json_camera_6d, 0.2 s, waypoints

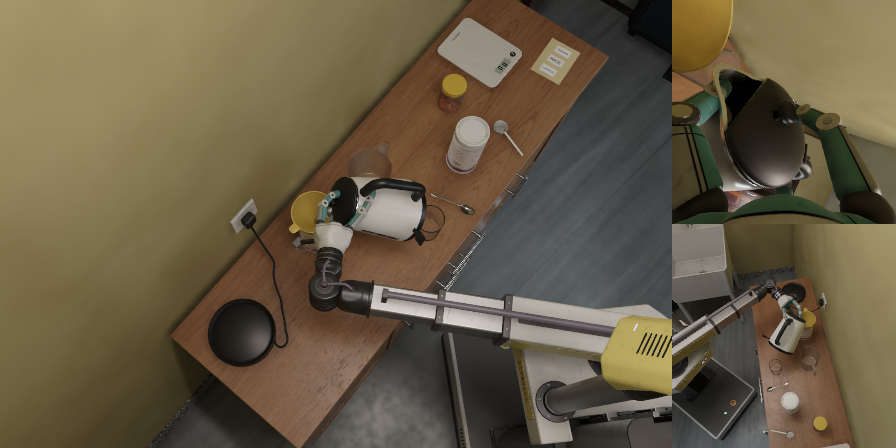R 6 -62 1519, 13 -86 50, 14 -49 -86, 92, tips 0 -70 145, 5 6 145, -72 42 146. Camera 1721, -2 -34 -94
{"arm": {"position": [0.006, -0.062, 1.519], "rotation": [-0.983, -0.179, -0.053, 0.135, -0.487, -0.863], "gripper": 0.092, "thumb": [0.000, -0.070, 0.145], "index": [0.005, 0.006, 0.145], "middle": [-0.072, 0.042, 0.146]}}

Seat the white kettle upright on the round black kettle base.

{"arm": {"position": [-0.002, -0.074, 1.524], "rotation": [-0.985, -0.151, 0.079, 0.010, -0.512, -0.859], "gripper": 0.077, "thumb": [-0.002, -0.035, 0.146], "index": [-0.021, -0.011, 0.122], "middle": [-0.020, 0.025, 0.150]}}
